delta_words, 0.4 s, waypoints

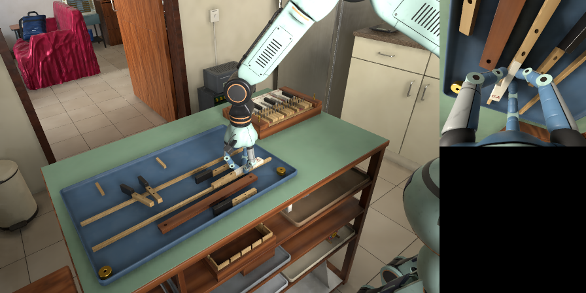R 35 565 751, 0 100 0, -59 0 81, 16, tips 0 -18 147, 11 7 147, -15 9 146. Base. Camera 1415, -3 55 84, 100 5 0

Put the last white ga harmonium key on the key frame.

R up 3 close 16t500517492i486490490m515489492 B500500500
